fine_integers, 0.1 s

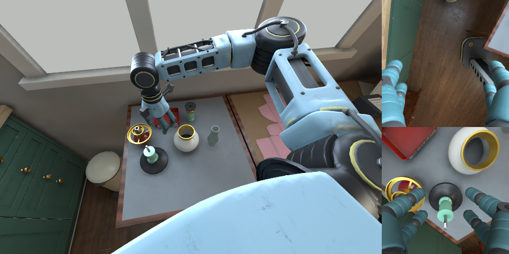R 444 -81 186, 0 1 -100, -88 -47 0, 53, tips 18 -35 131, 19 35 131, -19 35 131, -19 -35 131. L 299 457 461, 0 0 -100, 0 -100 0, 112, tips 19 66 131, 19 -66 131, -19 -66 131, -19 66 131. Base. Head -28 56. Camera 115 -33 625, 49 -27 -83, -47 -88 0
44359,-8081,18573,-26881,16158,62,5301,1825,-3461,13068,1857,3459,13074,-1857,3478,13100,-1857,-3462,13106,29880,45702,46127,31390,10,-28,11170,1856,6609,13105,1857,-6608,13104,-1857,-6608,13104,-1857,6611,13102,0,0,0,-4936,9768

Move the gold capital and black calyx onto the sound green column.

47418,-13919,17127,-25846,17937,57,5343,1825,-3485,13070,1857,3499,13077,-1857,3555,13102,-1857,-3556,13107,29880,45745,46107,31405,10,-13,11170,1856,6609,13105,1857,-6608,13104,-1857,-6608,13104,-1857,6612,13102,6,7,2,-4906,9768
